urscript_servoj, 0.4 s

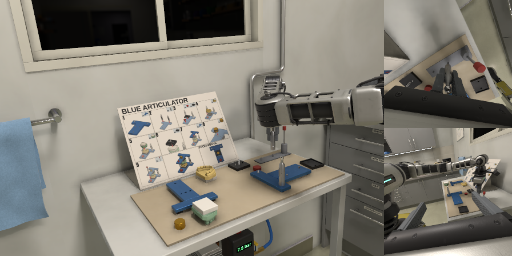R joints 22 26 8 124 -69 89 -37, 342 -116 270, 0 99 -15, 100 1 6, 110. L joints 79 29 -74 72 -103 97 2, 547 175 92, 1 0 -100, -63 -78 0, 17. Torso joints 441. Base. Camera -372 860 474, 90 -34 -28, -38 -92 -8
servoj([0.3764, 0.4454, 0.1405, 2.1689, -1.2043, 1.5557, -0.6489]) # right
rq_move(0) # right
servoj([1.3825, 0.5015, -1.2925, 1.2528, -1.7909, 1.6896, 0.0375]) # left
rq_move(215) # left
set_torso([0.441])
set_base([0.000, 0.000, 0.0000])

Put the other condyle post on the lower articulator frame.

servoj([1.3878, 0.5185, -1.2863, 1.2749, -1.7838, 1.7029, 0.0637]) # left
rq_move(255) # left
set_base([0.000, 0.000, -0.0001])
